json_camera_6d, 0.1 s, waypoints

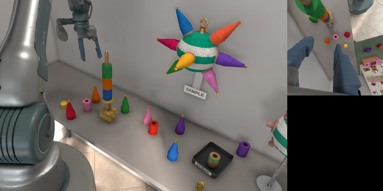R -279 -181 1049, -6 82 57, -93 16 -33, 60. Base. Camera 799, 7 -82 -57
{"arm": {"position": [-0.279, -0.181, 1.049], "rotation": [0.359, 0.551, -0.754, -0.931, 0.160, -0.327], "gripper": 0.060}, "base": [0.000, 0.000, 0.000]}

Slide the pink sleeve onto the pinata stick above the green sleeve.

{"arm": {"position": [-0.315, -0.106, 1.113], "rotation": [0.125, 0.578, -0.807, -0.990, 0.022, -0.138], "gripper": 0.060}, "base": [0.000, -0.001, 0.001]}
